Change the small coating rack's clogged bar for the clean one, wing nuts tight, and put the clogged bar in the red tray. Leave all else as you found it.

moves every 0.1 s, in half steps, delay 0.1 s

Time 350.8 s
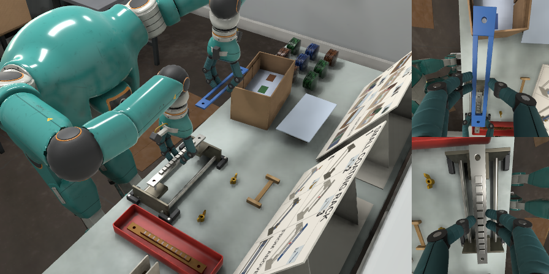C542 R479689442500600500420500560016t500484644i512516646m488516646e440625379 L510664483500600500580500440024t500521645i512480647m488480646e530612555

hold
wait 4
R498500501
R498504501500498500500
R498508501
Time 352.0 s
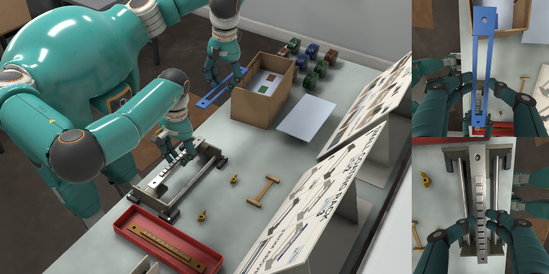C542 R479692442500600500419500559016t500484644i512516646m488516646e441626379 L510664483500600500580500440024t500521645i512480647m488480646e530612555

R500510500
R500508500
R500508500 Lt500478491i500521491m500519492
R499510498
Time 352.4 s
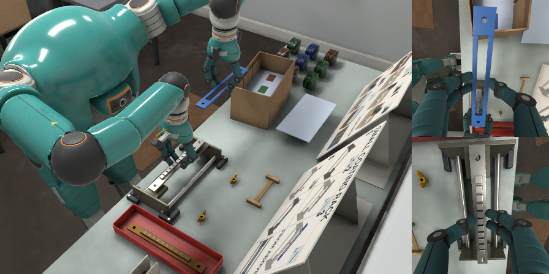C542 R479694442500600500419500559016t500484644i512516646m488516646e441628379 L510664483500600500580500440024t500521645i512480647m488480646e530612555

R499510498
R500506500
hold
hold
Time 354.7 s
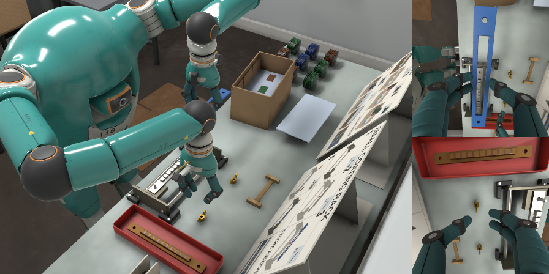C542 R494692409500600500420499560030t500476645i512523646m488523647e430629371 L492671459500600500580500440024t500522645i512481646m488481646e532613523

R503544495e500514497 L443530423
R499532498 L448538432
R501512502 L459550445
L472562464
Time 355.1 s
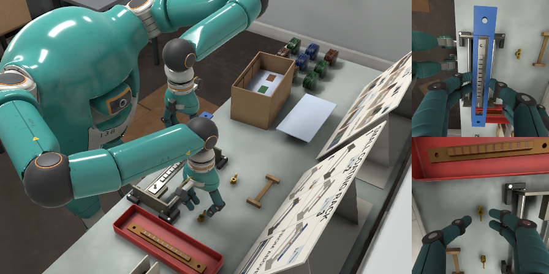C542 R494700408500600500420500560030t500476645i512523646m488523647e431632371 L481679445500600500580500440024t500522645i512481646m488481646e527616504

L483556477
L493544488
L496528495
L497514500
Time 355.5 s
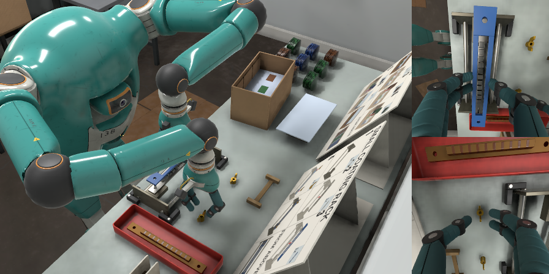C542 R494700408500600500420500560030t500476645i512523646m488523647e431632371 L478689441500600500580500440024t500522646i512481646m488481646e526622499

L500504500
hold
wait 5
L498502501
L497506500
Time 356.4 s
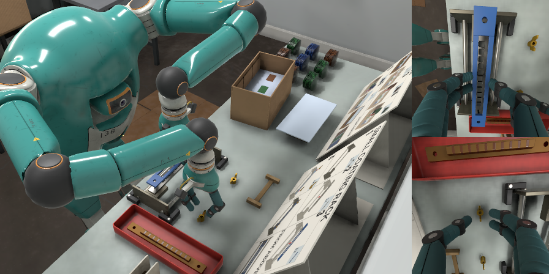C542 R494700408500600500420500560030t500476645i512523646m488523647e431632371 L478690441500600500580500440024t500522646i512481646m488481646e526622499

L497508500502498499500
L500510500
L500510500500500500500
L500510500
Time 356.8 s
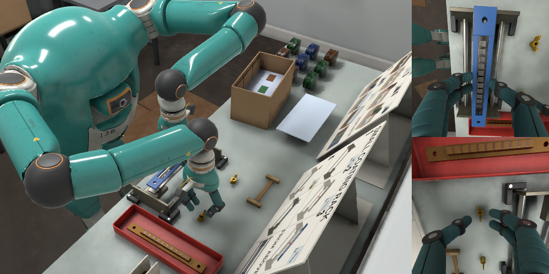C542 R494700408500600500420500560030t500476645i512523646m488523647e431632371 L478692441500600500581500441024t500522646i512481646m488481646e526624498

L500510500
L500510500
L500510500
L500510500
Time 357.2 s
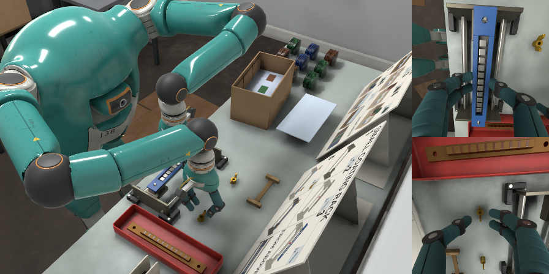C542 R494700408500600500420500560030t500476645i512523646m488523647e431632371 L478695441500600500581500441024t500522646i512481646m488481646e526625497

L500508500
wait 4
Lt500477491i500520493
hold
hold
Lt500488496i500510497m500510497
L500498500t500500499i500501500m500501500
Lt500501500i500499500m500499500
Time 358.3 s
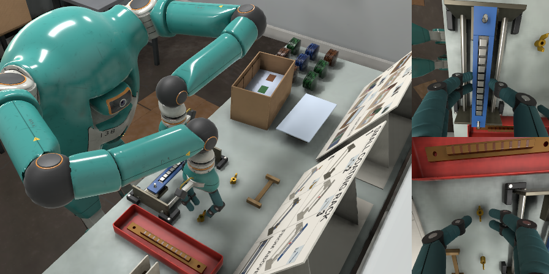C542 R494700408500600500420500560030t500476645i512523646m488523647e431632371 L478696441500600500580500441026t500523646i512480647m488480646e526626497

L500496500t500502500i500497500m500497500
L500488500t500503500i500496500m500496500
L503478500t500504500i500494500m500494500
L517470499t500504500
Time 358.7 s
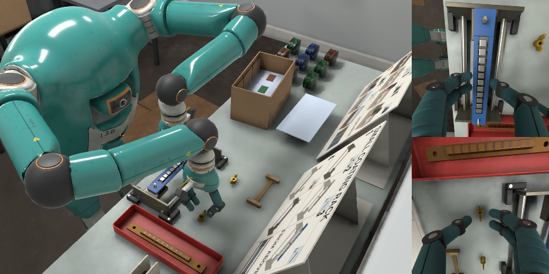C542 R494700408500600500420500560030t500476645i512523646m488523647e431632371 L478693441500600500581500441033t500526646i512476647m488476646e526624498

L539468496t500502500
L567478493
L592490491
L603498489e517502538
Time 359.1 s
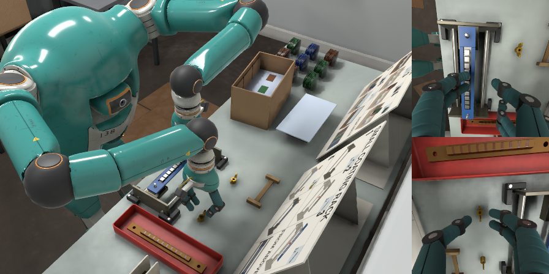C542 R494700408500600500420500560030t500476645i512523646m488523647e431632371 L492688440500600500581500441039t500528646i512473647m488473646e529623504

L606500489
L594510491
L574524492500502500500
L547540494
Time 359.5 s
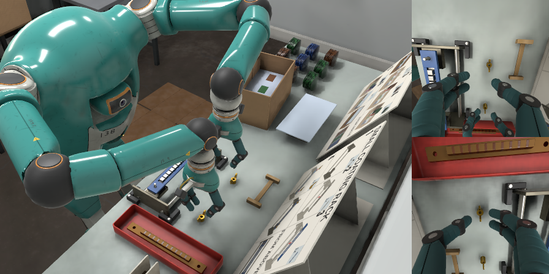C542 R494700408500600500420500560030t500476645i512523646m488523647e431632371 L512691438499600500580501440039t500528646i512473647m488473646e532626510

L521550498
L506544500
L500530500
L499514498
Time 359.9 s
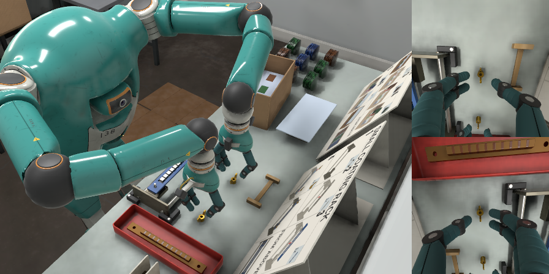C542 R494700408500600500420500560030t500476645i512523646m488523647e431632371 L515699437500600500580500440039t500528646i512473647m488473646e532631509

hold
hold
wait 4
R502510499t500502500i500499500m500498500 L501510502500496500500t500494499i500506499m500505500
R500520497500502500500t500510497i500493498m500492497 L503520500500494500500
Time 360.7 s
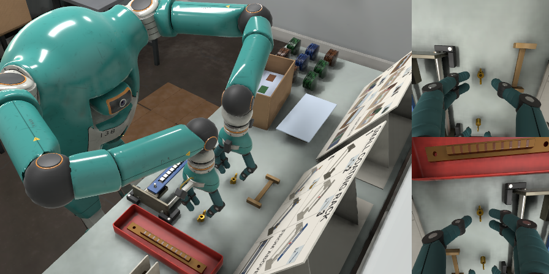C542 R494700408500600500420500560030t500476645i512523646m488523647e431632371 L515701437500600500581500441037t500528646i512474647m488474646e532631509

R500526497t500503499i500498499m500497499 L503528500500494500500t500494500
R502528499500502500500t500511497i500491498m500491498 L500528500t500498500
R502524499t500496502i500502502m500503502 L500524500t500491497i500507498m500507498
R500518500 L500518500t500497499i500502499m500503499
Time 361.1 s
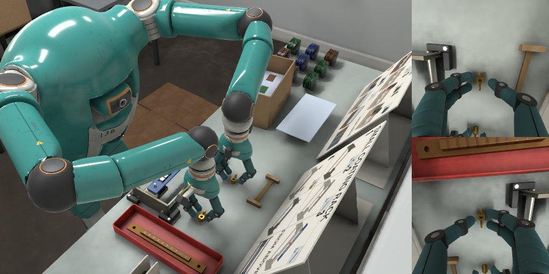C542 R495706408500600500421500561015t500485643i512517645m488516645e431636371 L515706437500600500582500443026t500521645i512479646m488479646e532634509

Lt500501501i500500501m500500501
Ri500502500m500502500 L500502500t500504502m500498501
hold
Rm500501500 Li500499500
Lt500501500
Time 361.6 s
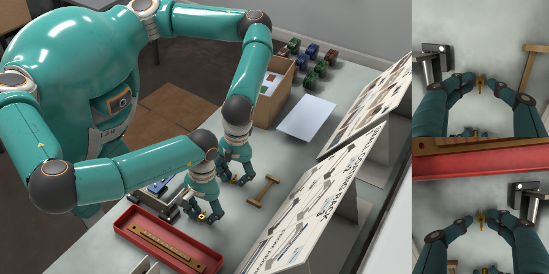C542 R495707408500600500421500561025t500478645i512521646m488521647e431636371 L515708437500600500582500443026t500522646i512479647m488479646e532635509

hold
Rt500505500i500495500m500495500 Lt500495500i500505500m500505500
Lt500495500i500505500
Rt500505500m500495500 Lt500495500i500505500
Rt500505500i500495500m500495500 Lt500495500i500505500m500505500
Rt500505500i500495500m500495500 Lt500495500i500505500m500505500
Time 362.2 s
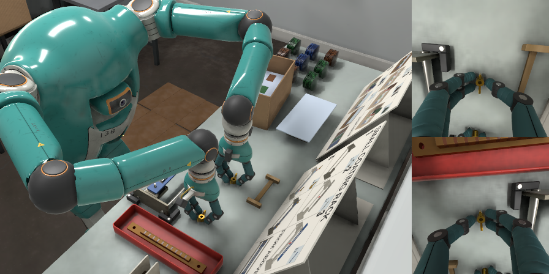C542 R495707408500600500421500561015t500484645i512516646m488516647e431636371 L515707437500600500582500443015t500516645i512484647m488484646e532635509

Rt500505500m500495500 Lt500495500i500505500
Rt500505500i500495500m500495500 Lt500495500i500505500m500505500
Rt500503500i500495500m500495500 Lt500495500i500505500m500505500
Rt500501500i500499500m500499500 Lt500500499i500500499m500502500
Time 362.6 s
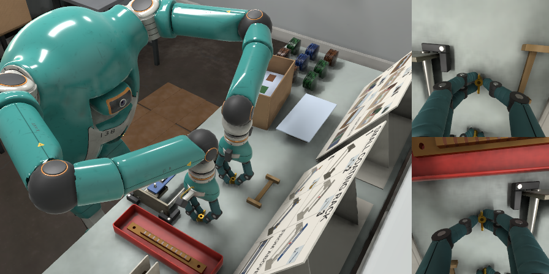C542 R494707408500600500421500561007t500488646i512512647m488511647e431636371 L515707437500600500582500443007t500512646i512488647m488489647e532635509

Rt500505497i500497498m500496498 Lt500495498i500504498m500503499
Rt500510495i500494497m500494497 Lt500491496i500507497m500505497
Rt500512494i500492496m500492496 Lt500488495i500509497m500507497
R500498500t500510496 L500496500t500492497i500506498m500505498
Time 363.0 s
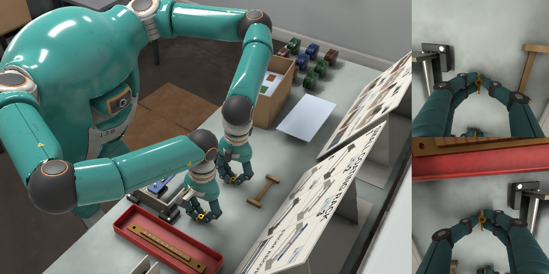C542 R495707408500600500421500561005t500489645i512512646m488510646e431636371 L515707437500600500582500443006t500511645i512488647m488489646e532635509

R500490500t500510496 L500488500
R500474500i500492497 L500466500
R500454500t500508497i500493498m500494498 L500438500
R498434501t500507497i500494498m500495498 L494420505
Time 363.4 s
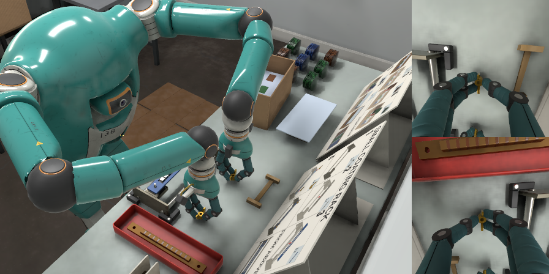C542 R494702408500600500421500561005t500489645i512512646m488510646e431634371 L515700437500600500582500443006t500511645i512488647m488489647e532631510

R493422504 L482418515e497448515
R478428511 L466436534
R457448523e475464492 L447462555500502500500
R438470532e470474489 L433484569500504500500
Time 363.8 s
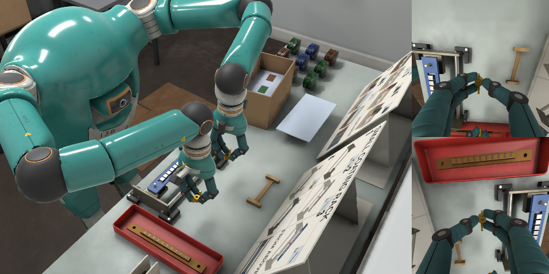C542 R489687410500600500421500561005t500489645i512512647m488510646e427626370 L508687444500600500582499442006t500511645i512488647m488489647e533622515

R423486539500498500500e464482486 L425494576
R415498542t500508497i500493497e464488486 L433504567501502502500t500491496i500508497m500506497
R420500541501498502500t500509497i500492497m500494498 L450508550501502502500t500490496i500509497m500507497
R436504533t500510496i500491496m500493497 L470512530
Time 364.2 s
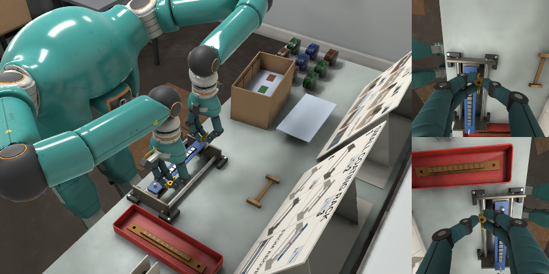C542 R472685419501600500420501560005t500489645i512512646m488510646e420623367 L494686458501600499581499441005t500511645i512488647m488490646e533620522

R456512522 L488514513t500493497i500507497m500504498
R476512512
R491510505
Lm500505498
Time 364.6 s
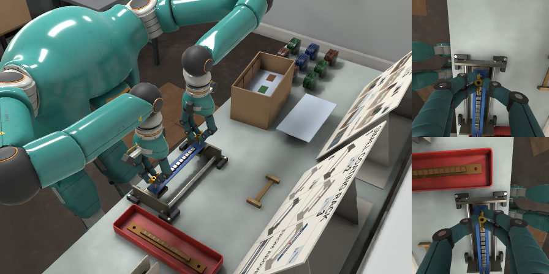C542 R466688422500600500420500560005t500489645i512512646m488510646e418623366 L493688460500600500581500441006t500511645i512489647m488489646e534620522

L500502500
hold
hold
hold
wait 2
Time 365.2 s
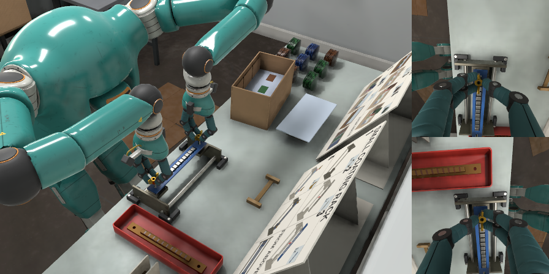C542 R466688422500600500420500559005t500489645i512512646m488510646e418624366 L493689460500600500581500441006t500511645i512489647m488489646e534621522

hold
R502502499 L502500499
R503506500 L502504496
R503510500 L502508496
R502510499 L502510499
R500510500 L500508500
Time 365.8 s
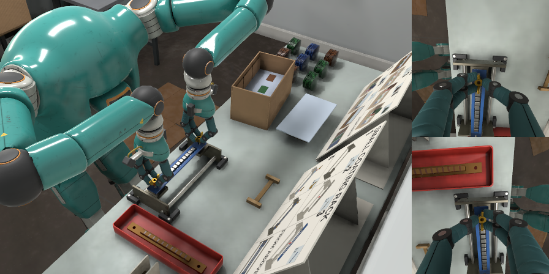C542 R466689422500600500420500560005t500489645i512511646m488510646e418625366 L493690460500600500581500441006t500511645i512489647m488489646e534622522

R500510500 L500508500
R500508500 L500508500
hold
hold
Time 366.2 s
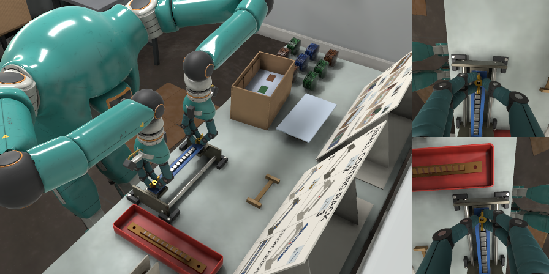C542 R466691422500600500420500560005t500489645i512512646m488510646e419625366 L493691460500600500581500441006t500511645i512489646m488489646e534622522

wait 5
Rt500505498i500496499m500496499 Lt500496499i500503499m500503499
Rt500499500i500499500m500499500 Lt500501500i500501500m500501500
Rt500498500i500501500m500502500 Lt500502500i500499500m500498500
Rt500497500i500503500m500503500 Lt500503500i500497500m500497500
Rt500497500i500504500m500504500 Lt500503500i500496500m500496500
Rt500492500i500509500m500508500 Lt500508500i500491500m500492500
Rt500489500i500511500m500511500 Lt500511500i500489500m500490500
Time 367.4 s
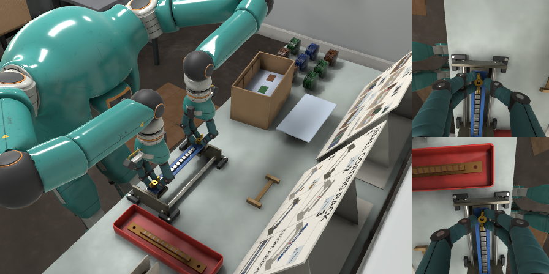C542 R466691422500600500420500560012t500485646i512515647m488514647e419625366 L493691460500600500581500441013t500515646i512485647m488486646e534622522

Ri500508500m500509500 Li500492500
hold
Lm500497500
hold
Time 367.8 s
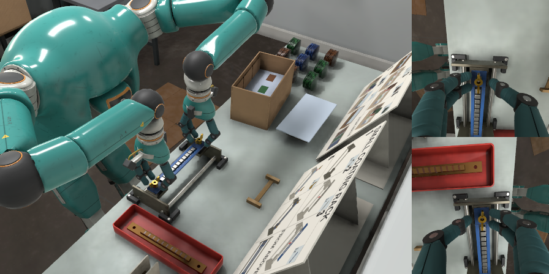C542 R466691422500600500420500560031t500475646i512524647m488523647e419625366 L493691460500600500581500441032t500525646i512476647m488477646e534622522

hold
R497498503 L497498503
R490494506 L491494508
R476492502 L475492505
R454492492 L455492493502502499500
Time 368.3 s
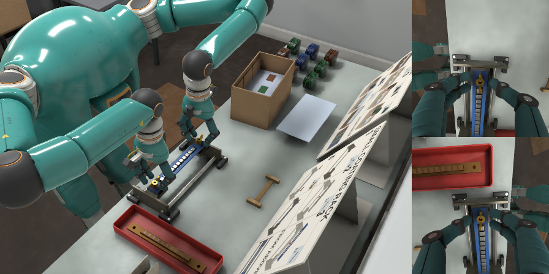C542 R465690423500600500420500560032t500475646i512524647m488524647e417625365 L492691460500600500581500441032t500525646i512476647m488476646e534622521

R446496498 L448494500
R454498526502498499500e487486498 L452498524500500500500
R480500548500498500500e530492511 L477500548t500497499
R514500554t500504499e561500522 L515500555t500496499
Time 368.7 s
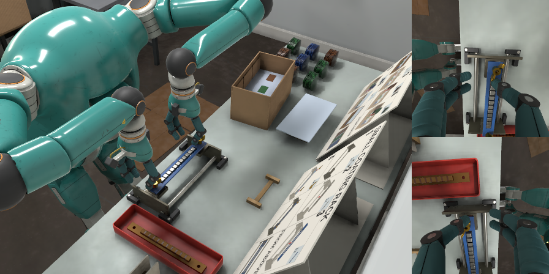C542 R455689425501600500419500559035t500472646i512524647m488524647e415623365 L482690463501600500580500440035t500528646i512476647m488476646e533620518

R541500536e559506523 L544500536
R559498505t500503499e536504514 L558500504t500497499
R549502472e503504500 L546502471
R519504448t500498501 L520504449
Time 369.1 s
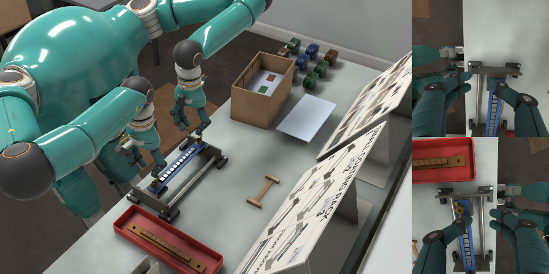C542 R464689430500600500419500559028t500479644i512524647m488524647e423624368 L490690468500600500580500440028t500521644i512476647m488476646e535622527

R485500448t500496502 L485500448t500504501
R453500466t500495502 L453500463t500505502e487490441
R442502496t500496501 L442500494t500505502e489490459
R452502530t500499500 L450500531t500501501e495494491
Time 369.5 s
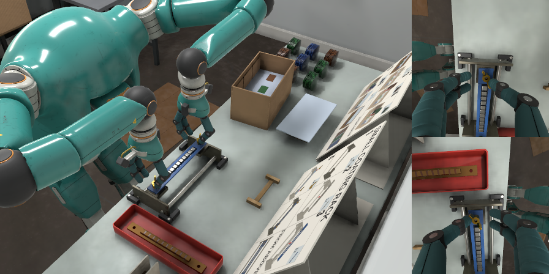C542 R459689422501600500419501559034t500473646i512524647m488524647e413623364 L486690460500600500580500440034t500527646i512476647m488476646e533621517

R482500550 L481500552t500499500e505494530
R521498553t500503499 L521500553t500497499
R546502532t500504499 L547502531t500496499
R560502499t500503499 L558504498
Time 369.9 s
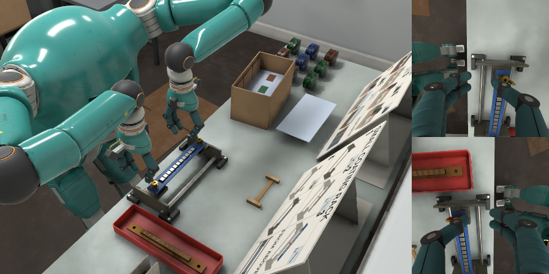C542 R458689431500600500419500559032t500474646i512524647m488524647e422623368 L485690469500600500580499440033t500526646i512476647m488476646e534620526

R545500467 L543502467
R513502447 L513502447
R479502450t500497501 L479500450
R449502470t500496501 L449500470t500504501
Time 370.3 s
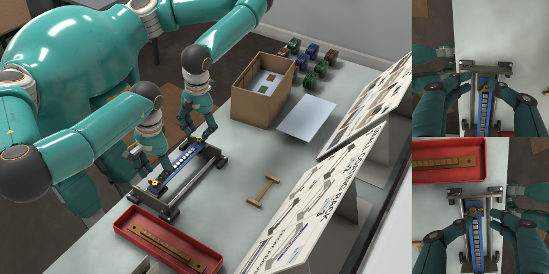C542 R464690424500600500419500559029t500478644i512524647m488524647e417624365 L491690462500600500580500440030t500522645i512476647m488476646e534622521

R442502502t500497501 L442500502
R454500536 L454500536
R488500552 L488500552t500498499
R527500551t500504499e562494524 L527500551t500496499
